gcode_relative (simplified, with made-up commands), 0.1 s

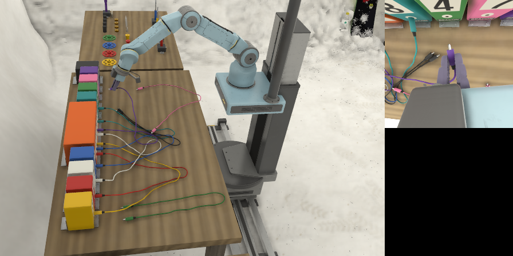R 759 136 104, 42 9 -90, 19 -98 -1, 11. Base. Camera 714 1769 1138, -17 -77 -62, -98 16 7

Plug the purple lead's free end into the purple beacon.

G91 G1 X4.6 Y-21.8 Z-0.3 A0.0 B0.0 C-1.8 S0.0
